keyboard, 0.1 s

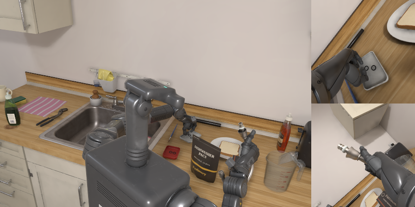R 370 634 961, -12 -10 99, 89 -44 6, 0, tips 64 96 78, 23 43 57, 5 42 52, -12 41 47, -28 39 50. L 212 852 1334, 2 100 2, -71 3 -70, 8, tips 17 -30 106, 18 -63 108, 6 -44 74, -10 -41 66, -21 -39 60. Base. Camera 865, 1 45 90, 100 -2 0

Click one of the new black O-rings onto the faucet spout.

L> f2
